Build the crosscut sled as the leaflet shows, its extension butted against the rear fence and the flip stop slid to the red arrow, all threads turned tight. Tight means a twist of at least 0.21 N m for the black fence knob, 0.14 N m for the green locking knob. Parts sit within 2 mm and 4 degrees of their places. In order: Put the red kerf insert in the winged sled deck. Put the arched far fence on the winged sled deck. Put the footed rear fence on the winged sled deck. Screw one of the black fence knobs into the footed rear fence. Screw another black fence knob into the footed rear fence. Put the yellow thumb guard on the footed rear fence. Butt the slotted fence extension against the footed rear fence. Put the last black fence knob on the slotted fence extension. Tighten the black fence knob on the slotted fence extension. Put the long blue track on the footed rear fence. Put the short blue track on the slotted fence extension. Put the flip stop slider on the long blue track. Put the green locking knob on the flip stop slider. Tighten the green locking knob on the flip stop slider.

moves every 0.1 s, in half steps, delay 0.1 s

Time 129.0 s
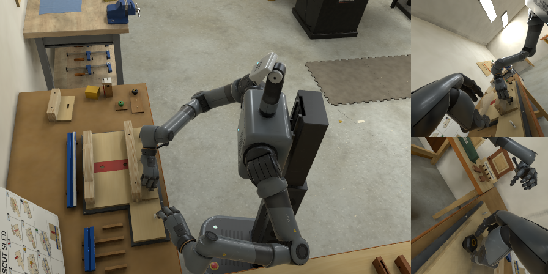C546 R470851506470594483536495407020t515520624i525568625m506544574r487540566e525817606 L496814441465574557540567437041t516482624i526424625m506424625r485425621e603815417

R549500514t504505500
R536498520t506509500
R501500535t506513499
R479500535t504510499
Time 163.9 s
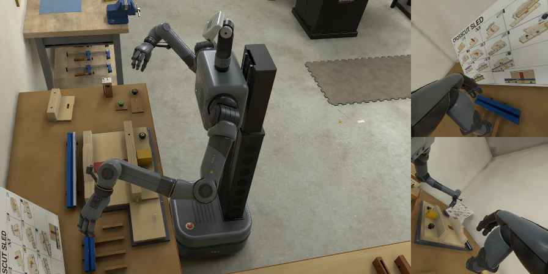C546 R446814658472574439469433432062t517507624i527586625m506586625r487540567e536835676 L425831446498600497543504590065t516494624i527413625m506412625r484412621e524808471

B500500447
B500500441
R501500502 B500500435
B500500430
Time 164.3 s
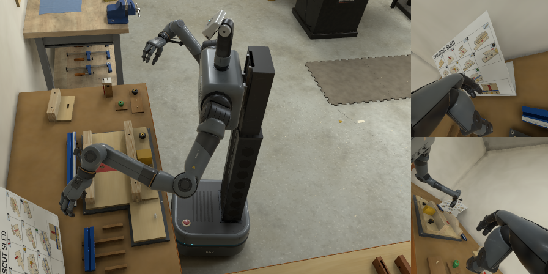C546 R460814675462574445458433439062t517507624i527586625m506586625r487540567e551835677 L402831470498600497558504581065t516494624i527413625m506412625r484412621e505808477

L499498503 B500500425
B500500422
B500500419
B500500419
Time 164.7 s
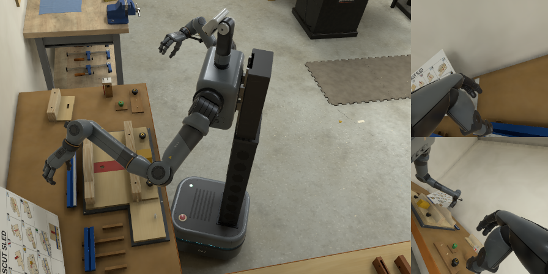C546 R481814694451574455445433450062t517507624i527586625m506586625r487540567e570835675 L379831507497600498575504566065t516494624i527413625m506412625r484412621e481808491

B500500419
B500500421
B500500423
B500500427
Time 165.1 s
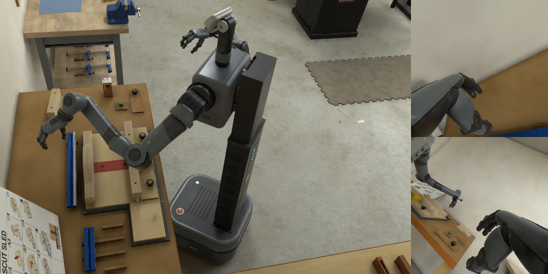C546 R505814707442574466436433463062t517507624i527586625m506586625r487540567e591835668 L366831546497600498587504549065t516494624i527413625m506412625r484412621e459808511

B500500432
B500500437
L501500497 B500500444
B500500450
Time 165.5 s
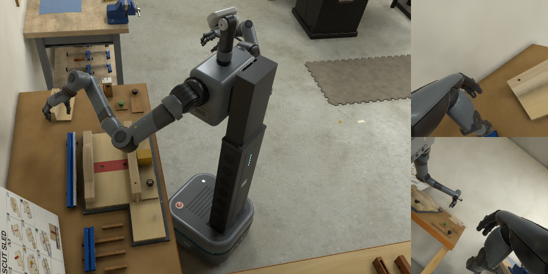C546 R535814714436574481429433480062t517507624i527586625m506586625r487540567e606835658 L361831592497600499596504526065t516494624i527413625m506412625r484412621e444808532

L499500498 B500500459
L499500498 B500500467
R497500499 B500500476
L498500496 B500500484
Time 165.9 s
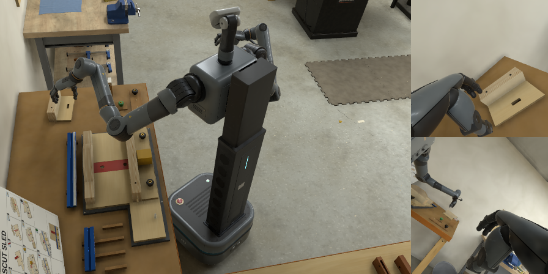C546 R552814715434574490426433489062t517507624i527586625m506586625r487540567e615835650 L363831617496600499599504513065t516494624i527413625m506412625r484412621e438808547

R497498499 L498500496
hold
hold
hold
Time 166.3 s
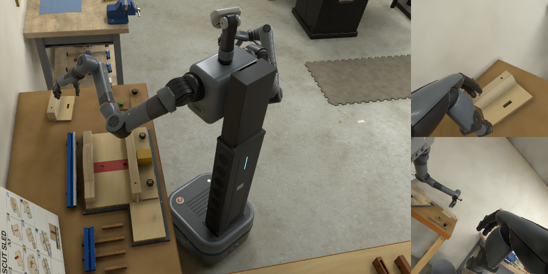C546 R555814715434574492426433491062t517507624i527586625m506586625r487540567e617835648 L363831622496600499599504510065t516494624i527413625m506412625r484412621e437808550

hold
hold
L479500499
L456502497500498500500
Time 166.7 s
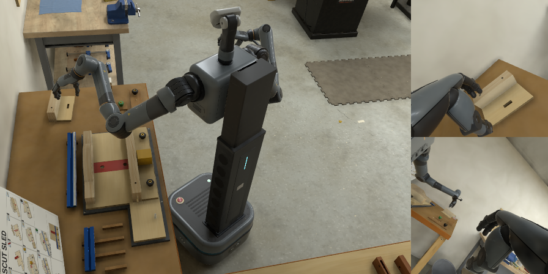C546 R555814715434574492426433491062t517507624i527586625m506586625r487540567e616835648 L363831622496600500599504510065t516494624i527413625m506412625r484412621e437808550

L437506497500496500500
L421508498500496500500
L423514497501496502500
L434520496501496502500
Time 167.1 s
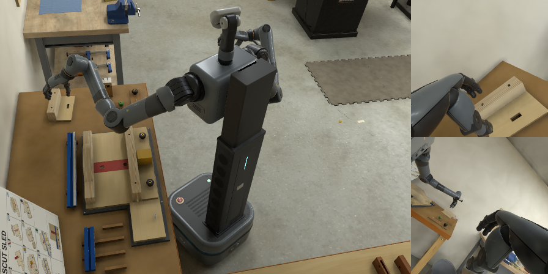C546 R555814715434574492426433491062t517507624i527586625m506586625r487540567e616835648 L350832621497600499599503513065t516494624i527413625m506412625r484412621e434805556

L454526497501496502500
L475528499
L490518498
hold
